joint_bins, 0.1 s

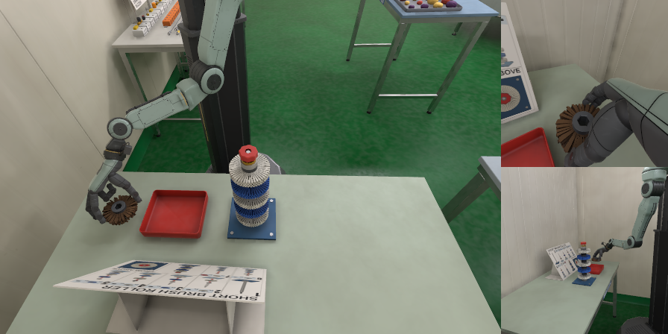R joints 88 17 71 30 -51 0, 233 -617 79, 49 1 -87, 2 -100 0, 100, tips 19 -3 149, 31 116 150, 8 117 150, -13 50 69. Torso joints 701. Base. Camera 867 -500 783, -55 36 -75, 58 81 -4

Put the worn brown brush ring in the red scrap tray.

123 117 145 122 126 139 189 128 127 128 128 128 128 128 128 128 128 128 128 128 128 128 128
